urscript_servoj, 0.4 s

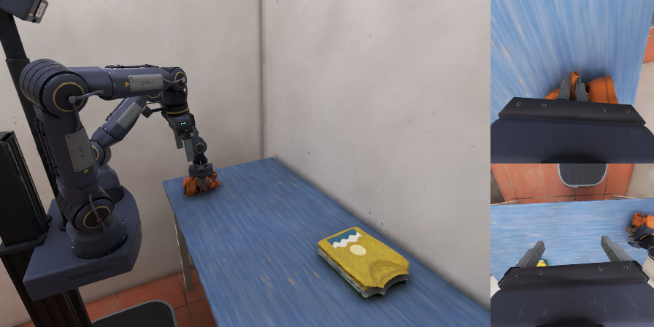R joints -25 5 7 101 -19 82 32, 359 -123 394, 5 1 -100, -6 100 1, 110. L joints -9 51 -20 98 -9 32 77, 483 225 50, 0 0 -100, -96 29 0, 7. Torso joints 573. Base. Camera 210 -984 731, 35 84 -42, 92 -40 -4
servoj([-0.4359, 0.0957, 0.1174, 1.7554, -0.3291, 1.4328, 0.5560]) # right
rq_move(0) # right
servoj([-0.1589, 0.8832, -0.3496, 1.7188, -0.1524, 0.5540, 1.3406]) # left
rq_move(238) # left
set_torso([0.573])
set_base([0.000, 0.000, 0.0000])

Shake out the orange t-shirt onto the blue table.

servoj([-0.4210, -0.0210, 0.1137, 1.8696, -0.3683, 1.2893, 0.3991]) # right
servoj([-0.2190, 0.6715, -0.3397, 1.7020, -0.1961, 0.7899, 1.2713]) # left
rq_move(239) # left
set_base([0.000, 0.000, 0.0004])
